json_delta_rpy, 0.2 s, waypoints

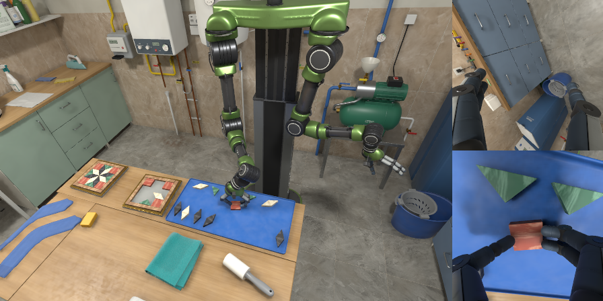R 469 -78 864, 1 0 -100, -26 97 0, 38, tips 0 -27 130, 12 27 131, -12 27 131. L 156 585 951, 17 68 -71, -48 -58 -66, 126, tips 0 75 145, 12 -74 147, -12 -74 147. Base. Camera 1182 211 1874, -70 -30 -65, -32 94 -9

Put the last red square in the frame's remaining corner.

{"right": {"position": {"x": 0.3, "y": -0.5, "z": 1.4}, "rotation": {"roll": 0.3, "pitch": 0.2, "yaw": -0.2}, "grip": 0.17, "thumb": {"thumb_x": 0.0, "thumb_y": 4.1, "thumb_z": -1.3}, "index": {"index_x": 0.0, "index_y": -4.1, "index_z": -1.1}, "middle": {"middle_x": 0.0, "middle_y": -4.1, "middle_z": -1.1}}, "left": {"position": {"x": 0.2, "y": -0.3, "z": 0.1}}, "base": {"forward": 0.0, "left": -0.5, "turn_left": 0.0}}
